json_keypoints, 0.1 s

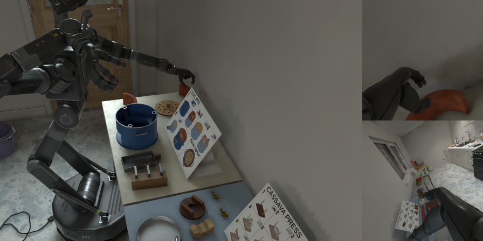R 298 -446 677, 88 -9 -46, -11 -99 -2, 96, tips 15 -12 123, 21 106 124, 4 106 125, -13 107 122, -28 104 102. L 588 454 114, 40 -6 -91, -86 -37 -36, 35, tips 15 -22 124, 24 -72 126, 7 -71 125, -10 -40 66, -21 -39 60. Base. Camera 467 -1378 1194, 4 80 -60, 100 -1 5
{"right": {"points": [192.2, -435.3, 731.8, 304.7, -388.3, 678.0, 292.1, -503.6, 675.9], "thumb": [14.9, -12.1, 123.1], "index": [21.1, 105.7, 124.2], "middle": [3.9, 106.3, 125.3], "ring": [-12.5, 106.7, 121.6], "little": [-28.2, 104.4, 102.2]}, "left": {"points": [539.9, 460.5, 223.8, 565.0, 443.5, 104.5, 611.9, 463.6, 124.1], "thumb": [15.1, -21.9, 124.1], "index": [23.7, -71.8, 125.5], "middle": [6.5, -71.5, 125.3], "ring": [-10.0, -40.0, 66.2], "little": [-21.3, -39.2, 59.9]}, "base": [0.0, 0.0, 0.000]}

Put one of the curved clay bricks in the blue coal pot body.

{"right": {"points": [192.3, -435.2, 731.9, 304.8, -388.1, 678.1, 292.2, -503.4, 675.9], "thumb": [14.9, -12.0, 123.1]}, "left": {"points": [540.3, 459.6, 219.8, 565.5, 442.7, 100.5, 612.2, 462.8, 120.0], "thumb": [15.3, -21.4, 124.0], "middle": [6.5, -71.6, 125.3], "ring": [-10.1, -40.0, 66.9], "little": [-20.6, -38.8, 60.0]}, "base": [-0.1, 0.1, 0.000]}
